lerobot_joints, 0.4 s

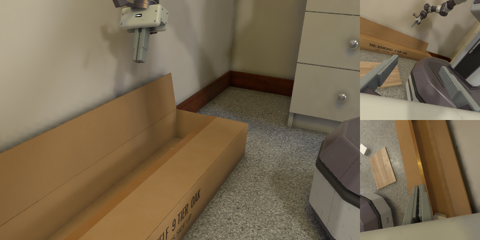R joints -65 66 62 64 -69 20 -134, 219 -700 392, 47 15 -87, -1 -99 -17, 2. L joints 57 45 -113 81 -7 67 -139, 348 103 359, -35 -93 -7, -93 34 16, 104. Torso joints 265. Camera 991 -233 617, -84 -38 -38, -43 90 4
{"right_j1.pos": -64.8, "right_j2.pos": 65.6, "right_j3.pos": 62.3, "right_j4.pos": 64.1, "right_j5.pos": -68.9, "right_j6.pos": 19.8, "right_j7.pos": -134.1, "right_grip.pos": 2, "left_j1.pos": 57.3, "left_j2.pos": 45.5, "left_j3.pos": -113.1, "left_j4.pos": 80.7, "left_j5.pos": -6.9, "left_j6.pos": 67.1, "left_j7.pos": -139.1, "left_grip.pos": 100, "t1.pos": 264.6}

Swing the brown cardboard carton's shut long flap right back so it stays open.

{"right_j1.pos": -64.5, "right_j2.pos": 65.4, "right_j3.pos": 62.2, "right_j4.pos": 64.2, "right_j5.pos": -68.9, "right_j6.pos": 19.7, "right_j7.pos": -134.1, "right_grip.pos": 6, "left_j1.pos": 61.3, "left_j2.pos": 49.6, "left_j3.pos": -112.3, "left_j4.pos": 88.6, "left_j5.pos": -8.6, "left_j6.pos": 64.2, "left_j7.pos": -136.7, "left_grip.pos": 100, "t1.pos": 225.5}
